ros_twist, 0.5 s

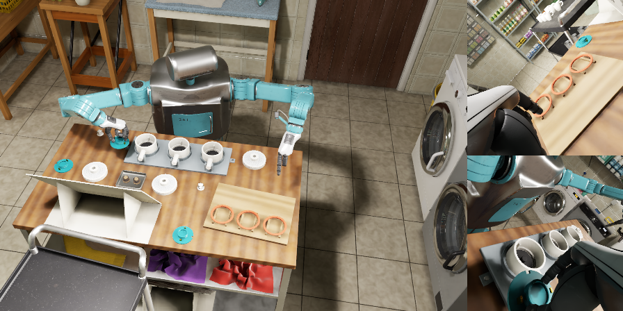R 423 -314 126, 1 -1 -100, -11 99 -1, 20, tips 15 22 124, 15 70 125, 7 44 63. L 641 348 153, 0 0 -100, -90 43 0, 71, tips 15 12 123, 15 -105 124, 7 -44 74. Base. Camera 1805 5 1418, -69 9 -72, 10 99 2

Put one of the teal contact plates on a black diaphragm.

right_twist: {linear: {x: -0.086, y: 0.172, z: -0.033}, angular: {x: 0.00, y: 0.00, z: 0.52}}
right_gripper: {position: 0.005}
right_thumb: {thumb_x: 0.000, thumb_y: 0.000, thumb_z: 0.000}
right_index: {index_x: 0.000, index_y: 0.000, index_z: 0.000}
right_middle: {middle_x: 0.000, middle_y: 0.000, middle_z: 0.000}
left_twist: {linear: {x: 0.000, y: 0.000, z: 0.000}, angular: {x: 0.00, y: 0.00, z: 0.00}}
left_gripper: {position: 0.071}
left_thumb: {thumb_x: 0.000, thumb_y: 0.000, thumb_z: 0.000}
left_index: {index_x: 0.000, index_y: 0.000, index_z: 0.000}
left_middle: {middle_x: 0.000, middle_y: 0.000, middle_z: 0.000}
cmd_vel: {linear: {x: 0.000, y: 0.000}, angular: {z: 0.000}}
